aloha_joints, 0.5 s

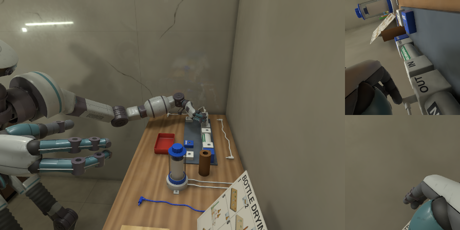R joints 75 34 -4 129 56 -77 96, 684 -142 511, 32 93 -20, 95 -32 1, 119, tips 21 -14 152, 30 130 154, 6 130 155. L joints 47 51 24 59 107 -68 -149, 755 809 108, 93 20 -30, -22 97 -6, 12, tips 24 -36 134, 26 -82 136, 9 -54 93. Torso joints 413. Base. Camera 984 -397 724, -33 84 -44, 93 37 -1
[0.826, 0.890, 0.411, 1.035, 1.863, -1.189, -2.601, 0.10, 0.024, -0.036, 0.134, 0.026, -0.082, 0.136, 0.009, -0.054, 0.093, 1.302, 0.585, -0.075, 2.254, 0.971, -1.339, 1.672, 1.00, 0.021, -0.014, 0.152, 0.030, 0.130, 0.154, 0.006, 0.130, 0.155, 0.413, 0.000, 0.000, 0.000]

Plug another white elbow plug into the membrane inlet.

[0.496, 0.881, 0.699, 1.419, 1.511, -1.029, -1.970, 0.11, 0.024, -0.035, 0.134, 0.026, -0.082, 0.135, 0.009, -0.054, 0.093, 1.302, 0.584, -0.078, 2.253, 0.969, -1.339, 1.672, 1.00, 0.021, -0.014, 0.152, 0.030, 0.130, 0.154, 0.006, 0.130, 0.155, 0.414, 0.000, 0.000, 0.000]
